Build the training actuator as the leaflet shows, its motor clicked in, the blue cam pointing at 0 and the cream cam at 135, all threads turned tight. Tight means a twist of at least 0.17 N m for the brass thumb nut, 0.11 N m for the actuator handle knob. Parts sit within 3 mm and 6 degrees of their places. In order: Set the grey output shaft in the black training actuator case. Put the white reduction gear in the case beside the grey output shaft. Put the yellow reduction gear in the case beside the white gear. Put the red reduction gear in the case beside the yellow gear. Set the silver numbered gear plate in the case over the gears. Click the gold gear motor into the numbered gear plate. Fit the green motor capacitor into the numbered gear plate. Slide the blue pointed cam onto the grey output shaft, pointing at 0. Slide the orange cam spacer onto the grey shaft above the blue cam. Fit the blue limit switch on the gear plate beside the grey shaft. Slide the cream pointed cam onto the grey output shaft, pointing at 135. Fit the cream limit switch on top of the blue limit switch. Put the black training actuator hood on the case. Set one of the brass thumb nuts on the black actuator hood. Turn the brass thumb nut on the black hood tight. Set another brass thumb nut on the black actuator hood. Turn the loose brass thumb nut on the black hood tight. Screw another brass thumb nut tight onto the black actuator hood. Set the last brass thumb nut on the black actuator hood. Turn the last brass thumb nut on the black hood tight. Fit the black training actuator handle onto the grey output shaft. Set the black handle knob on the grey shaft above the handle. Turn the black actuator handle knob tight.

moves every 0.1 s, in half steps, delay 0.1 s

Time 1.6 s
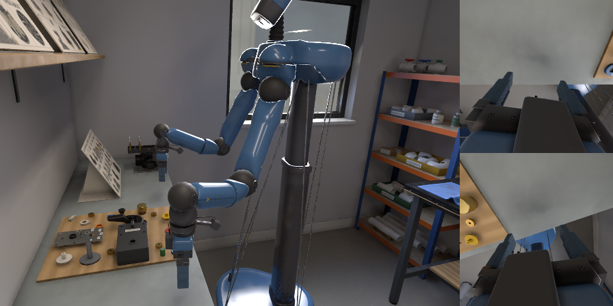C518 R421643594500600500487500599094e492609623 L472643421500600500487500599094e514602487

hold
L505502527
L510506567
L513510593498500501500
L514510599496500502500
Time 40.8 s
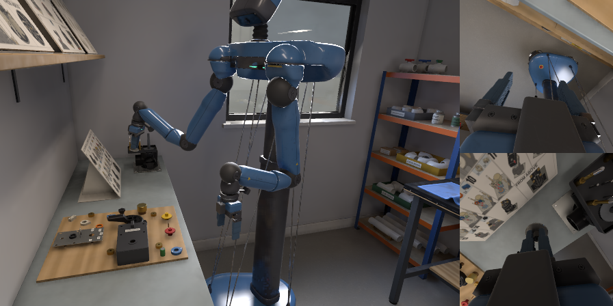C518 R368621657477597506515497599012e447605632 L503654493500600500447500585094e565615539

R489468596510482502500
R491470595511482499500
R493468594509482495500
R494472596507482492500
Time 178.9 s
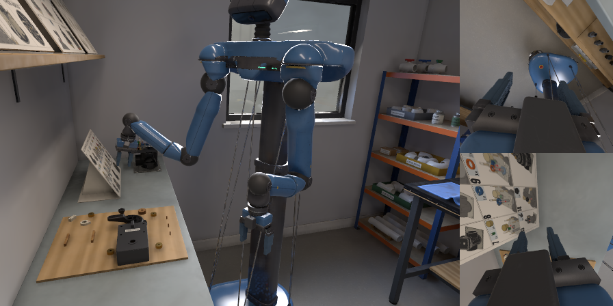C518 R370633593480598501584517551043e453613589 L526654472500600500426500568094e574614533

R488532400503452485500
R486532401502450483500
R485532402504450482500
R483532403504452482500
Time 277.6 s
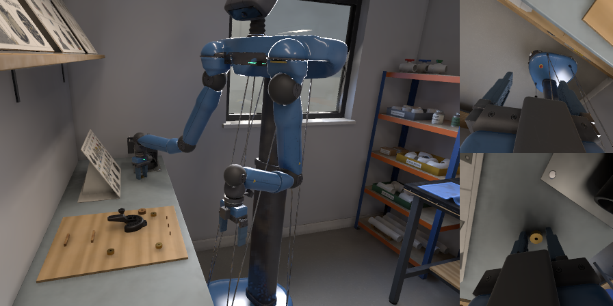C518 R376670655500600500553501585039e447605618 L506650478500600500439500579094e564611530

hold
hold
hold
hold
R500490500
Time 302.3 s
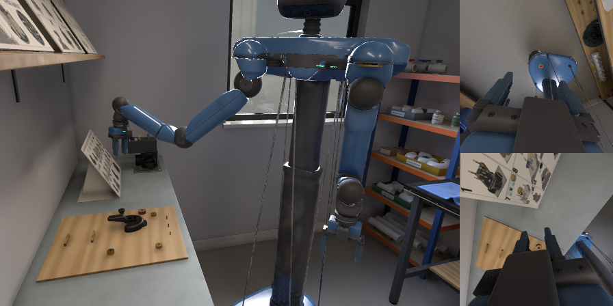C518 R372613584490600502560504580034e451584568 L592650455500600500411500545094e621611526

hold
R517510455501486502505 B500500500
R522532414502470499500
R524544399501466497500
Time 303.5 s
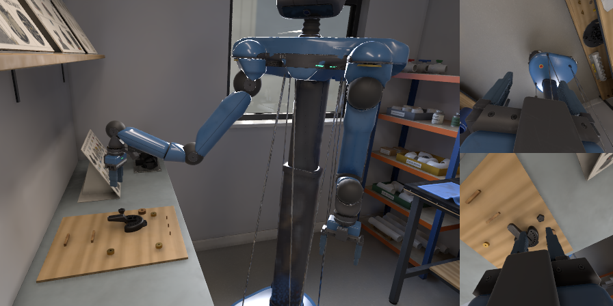C518 R386632533494600500504500600039e465597544 L592650454500600500411500545094e621611526

R525538401499466498500
R528538402499466498500
R528538402501466497500
R527538400501466497500
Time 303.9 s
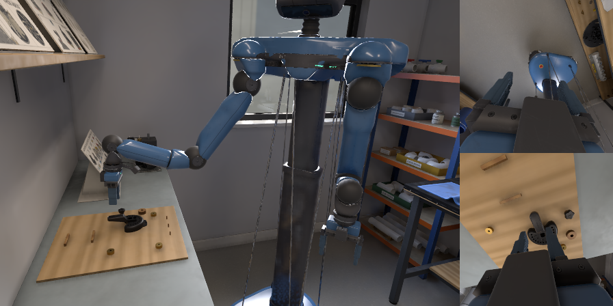C518 R391641511496600500478500597039e468597536 L592650454500600500411500545094e621611526

R525536401501468497500
R524536404501468497500
R523536406499468498500
R524538413499468498500
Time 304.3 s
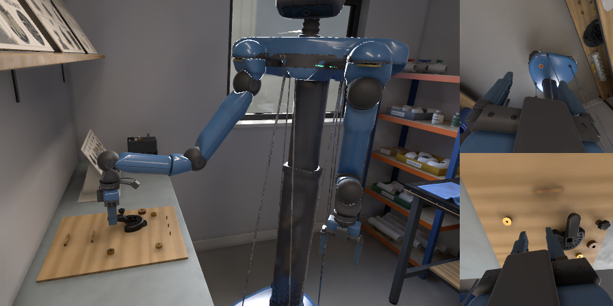C518 R397650489499600500454499589039e468594526 L592650454500600500411500545094e621611526

R521538424499472498500
R512534446499482498500
R507528471500490500500
R503524489
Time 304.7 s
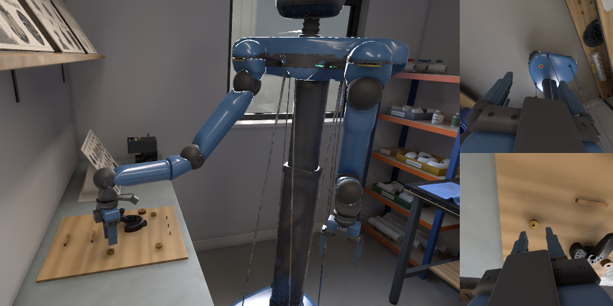C518 R400658475500600500439500579039e466590519 L592650454500600500411500545094e621611526

R501518497
R500508500
hold
hold
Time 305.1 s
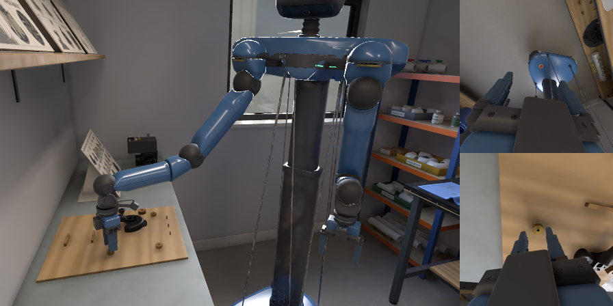C518 R401661474500600500438500578039e466589519 L592650455500600500411500545094e621611526

R496514502
R494528505
R496530505499500498500
R498526501
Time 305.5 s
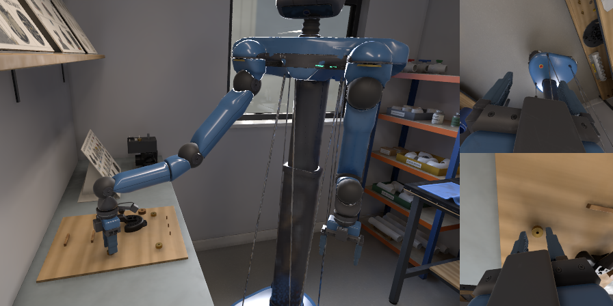C518 R400665474500600500438500579039e464588518 L592650454500600500411500545094e621611526

R500516500
R500504500
hold
R500498500500500500461
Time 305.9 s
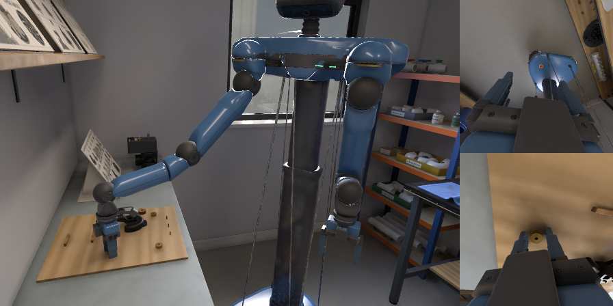C518 R400668474500600500438500579039e463587518 L592650454500600500411500545094e621611526

hold
hold
hold
hold
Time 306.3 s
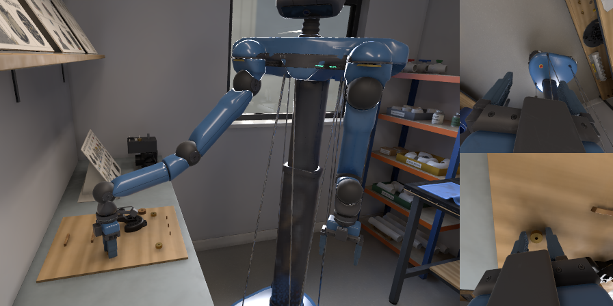C518 R400668474500600500438500579025e463586518 L592650454500600500411500545094e621611526

hold
hold
hold
R500492500
R500480504500498500500
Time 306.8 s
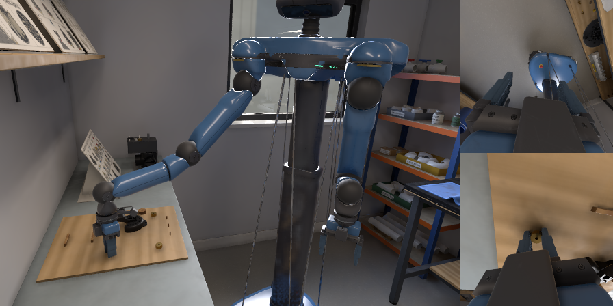C518 R400667474500600500438500579023e463587518 L592650454500600500411500545094e621611526

R492456523500488500500
R480436544500474500500
R473436564500464500500
R467444579500456500500
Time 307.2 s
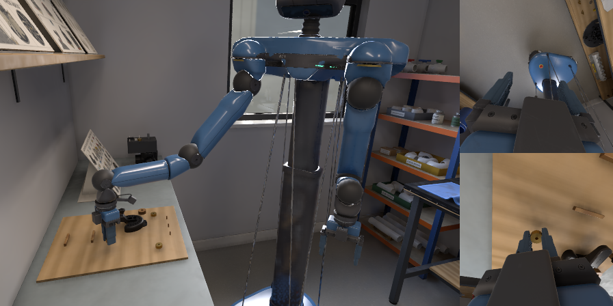C518 R396656483500600499425500566023e465591524 L592650454500600500411500545094e621611526

R465450584502452499500
R464450582502452499500
R465452579502452499500
R465452579500452500500
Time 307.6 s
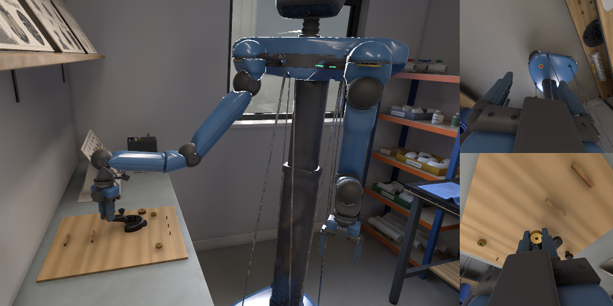C518 R388645501501600500406501535023e462592532 L592650454500600500411500545094e621611526

R466450581500452500500
R464450582501454502500
R464450582501454502500
R466450581502452499500
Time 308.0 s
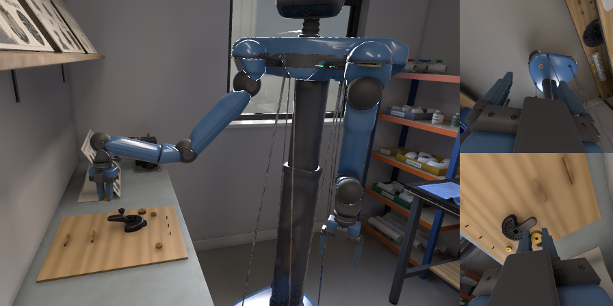C518 R381634519500600500400500500023e457590539 L592650454500600500411500545094e621611526

R465450579502452499500
R465450579500452500500
R466450581500452500500
R464450582500452500500
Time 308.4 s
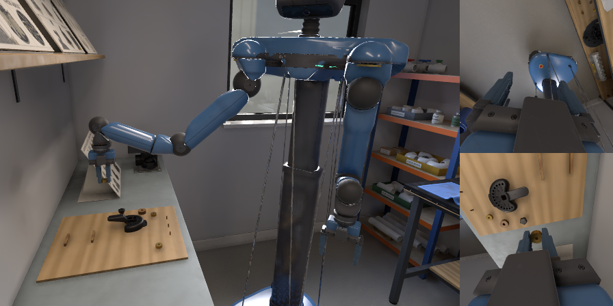C518 R373623537500600500407500464023e450584546 L592650454500600500411500545094e621611526

R464450582500452500500
R468454576501456502500
R481472546501472502500
hold
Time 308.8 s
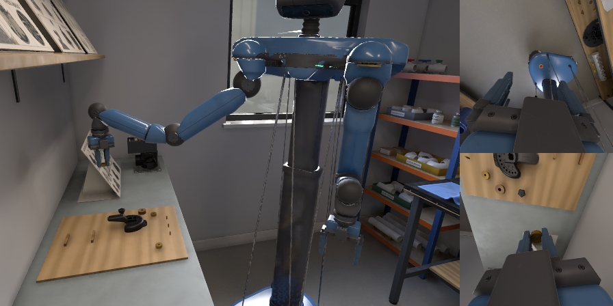C518 R366614553500600500422500438023e443577553 L592650455500600500411500545094e621611526

hold
R501498497
hold
hold
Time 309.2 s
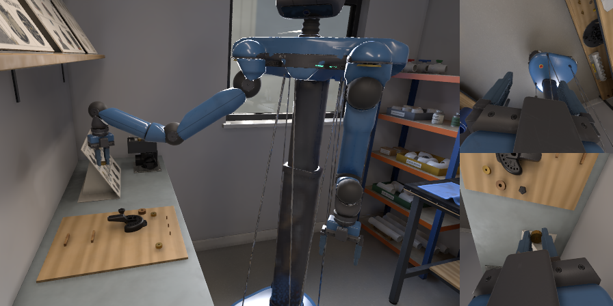C518 R366614552500600500422500437023e443577553 L592650454500600500411500545094e621611526

B500498498
B500493492
B500485484
B500478476
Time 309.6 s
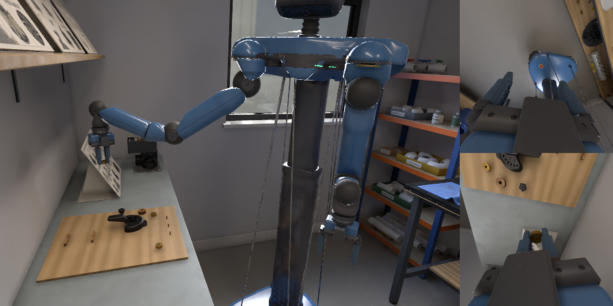C518 R365613558499600500421500439023e441577558 L588650455500600500412500547094e618611527

B500471469
R492506506499500498500 B499465463
B499459457
B499455452
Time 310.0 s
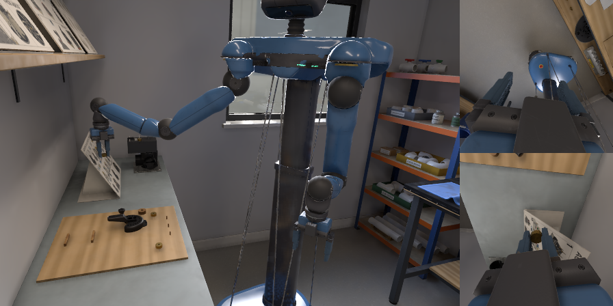C518 R353614590500600500414500448023e430577580 L563650462500600500418500557094e602611529

R501500502 B498453449
B498452447
B498451446
B498451447
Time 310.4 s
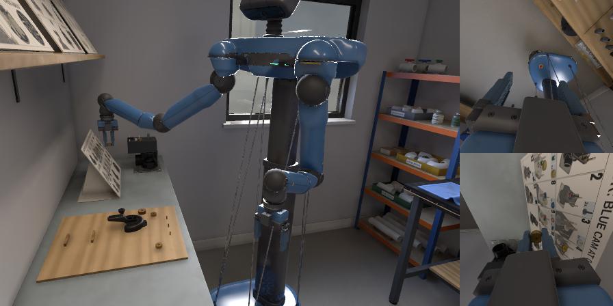C518 R344614636500600500407500463023e418577614 L531650476500600500428500569094e580611536

B498453449
B499456452
B499460456
B499466462
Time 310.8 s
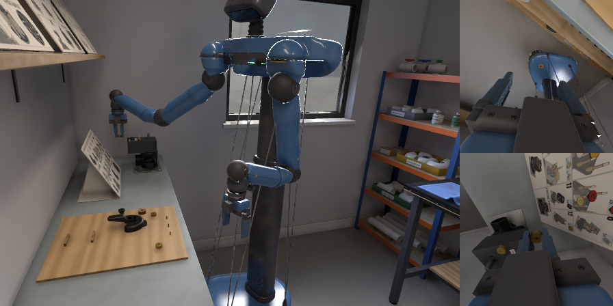C518 R343614680500600500403500477023e413577647 L503650493500600499439501579094e561611545

B499472468
B500478476
B500485484
B501493492
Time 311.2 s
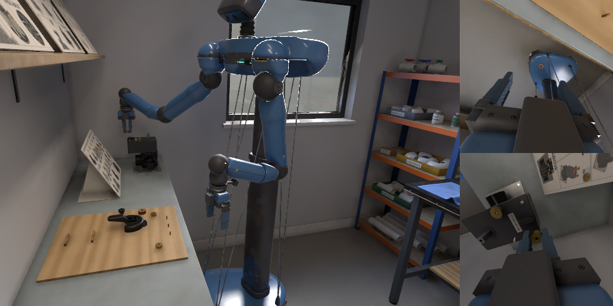C518 R345614703500600500401500485023e412577664 L490650504500600499446501584094e552611551

hold
hold
hold
hold
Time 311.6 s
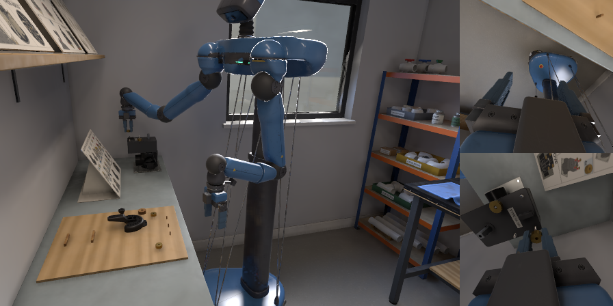C518 R345613702500600500401500485023e412577664 L490650503500600500446500584094e552611551

hold
hold
hold
hold
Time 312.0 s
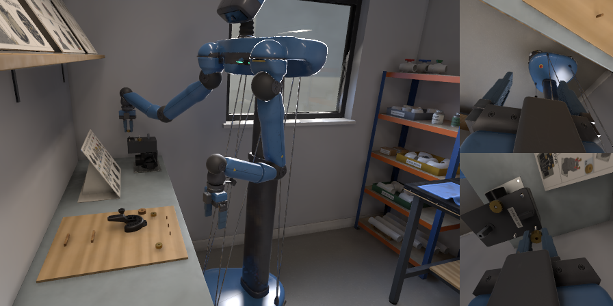C518 R345614703500600500401500485023e412577665 L490650504500600499446500584094e552611551

hold
R503510501
R505524504
R505524504
